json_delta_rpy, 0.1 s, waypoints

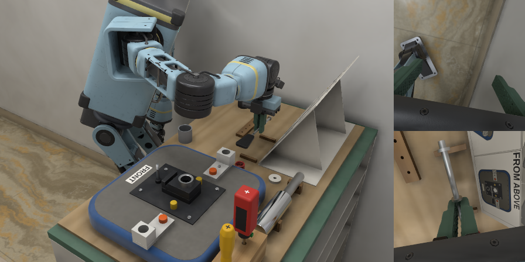R 434 -286 940, 1 0 -100, 87 -50 1, 7. L -24 279 340, -4 9 -100, 50 87 6, 110. Base. Camera 313 -1421 1648, -6 84 -54, 100 7 0

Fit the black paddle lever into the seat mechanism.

{"right": {"position": {"x": -67.4, "y": -113.5, "z": 48.1}, "rotation": {"roll": 0.0, "pitch": 0.3, "yaw": -0.5}, "grip": 0.00}, "left": {"position": {"x": -0.2, "y": 0.0, "z": 0.0}, "rotation": {"roll": 0.1, "pitch": -0.6, "yaw": -0.3}}, "base": {"forward": -0.3, "left": -0.2, "turn_left": 0.0}}
